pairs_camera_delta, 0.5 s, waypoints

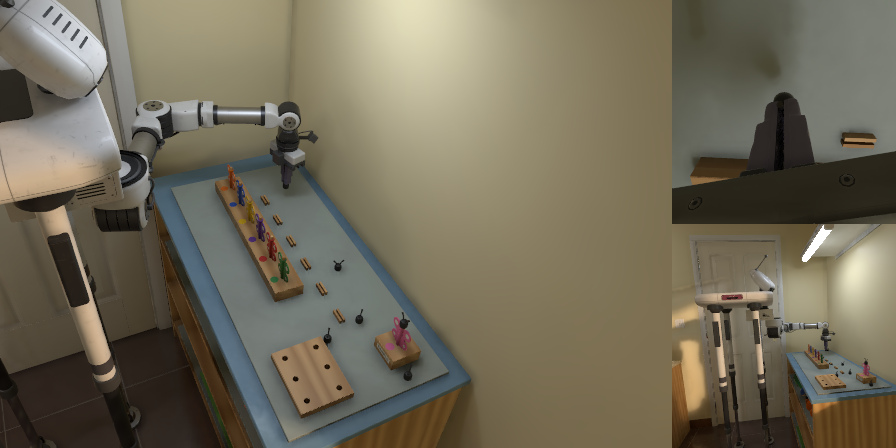R -154 -138 1717, -9 75 66, 68 53 -50, 3. Base. Camera 1117, 9 -75 -66

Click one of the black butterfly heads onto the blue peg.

position x=-56 y=-17 z=-69 rotation rx=+3.1 ry=-26.1 rz=-22.9 grip=-3
